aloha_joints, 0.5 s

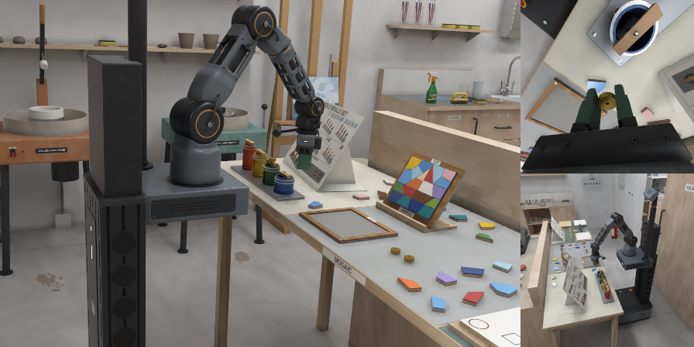R joints -13 28 114 0 39 -131, 461 94 975, -1 0 -100, 58 81 -1, 24. Torso joints 583. Base. Camera -442 -1441 1426, 42 87 -27, 90 -42 5
[-0.229, 0.486, 1.993, 0.000, 0.673, -2.292, 0.26, 0.583, 0.000, 0.000, 0.000]

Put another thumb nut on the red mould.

[-0.547, 0.567, 1.804, 0.013, 0.776, -2.373, 0.14, 0.583, 0.000, 0.000, 0.000]
